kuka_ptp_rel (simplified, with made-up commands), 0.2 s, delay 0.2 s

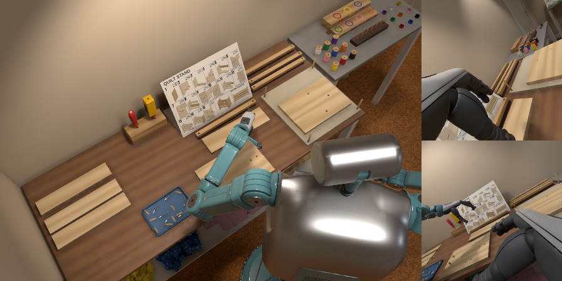R joints 66 59 -114 113 -144 -23 -86, 307 -69 1008, -39 88 -26, 91 41 0, 96, tips 15 -12 123, 21 104 125, 4 107 125. L joints -3 38 0 127 25 -56 23, 457 297 1011, 35 -11 -93, -93 4 -35, 74, tips 15 -1 126, 18 -96 127, 4 -85 125. Torso joints 410. Base. Camera -446 277 2397, 50 11 -86, 18 -98 -2

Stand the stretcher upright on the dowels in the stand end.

R: GRIP(95.6)
L: GRIP(96.0)
L: SET_thumb({thumb_x -0.2, thumb_y 1.4, thumb_z -0.3})
L: SET_middle({middle_x 0.1, middle_y -1.5, middle_z -0.2})
